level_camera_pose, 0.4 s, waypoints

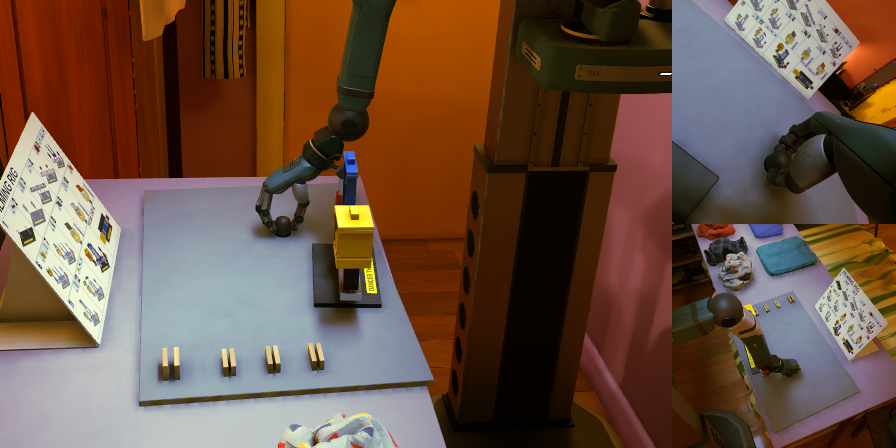R -69 852 1633, -1 100 0, -100 -1 -3, 23, tips 15 29 124, 24 67 125, 7 67 125. Base. Camera 885, 2 46 89, 100 -4 0
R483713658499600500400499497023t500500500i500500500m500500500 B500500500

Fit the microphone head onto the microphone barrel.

R485690658500600500400500496008t501512497i499494498m500494498
